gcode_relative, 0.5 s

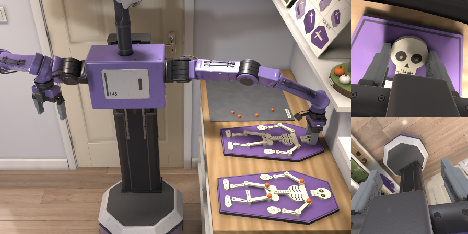R 343 -268 286, 0 0 -100, -38 -93 0, 94. L 197 830 29, 0 0 -100, 100 0 0, 57. Base. Camera 1558 216 1146, -81 0 -59, 0 100 -1

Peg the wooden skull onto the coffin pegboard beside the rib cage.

T2 G91 G1 X0.3 Y0.0 Z0.2 A0.0 B0.0 C0.0 S71.6
